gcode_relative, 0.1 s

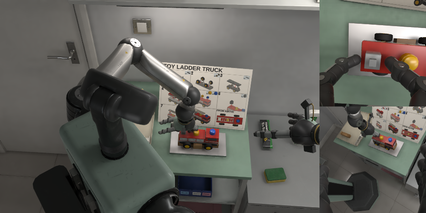R 549 -108 511, -9 78 -61, 97 -8 -24, 126, tips 0 -75 145, 23 74 147, 0 74 147, -23 74 147. L 487 284 107, 18 25 -95, 77 -63 -2, 34, tips 0 27 145, 23 -102 130, 0 -25 146, -23 -103 129. Base. Camera -109 -486 1443, 34 54 -77, 83 -56 -3

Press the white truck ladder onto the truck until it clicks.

T2 G91 G1 X0.0 Y-0.2 Z10.0 A0.0 B0.0 C0.0 S25.3
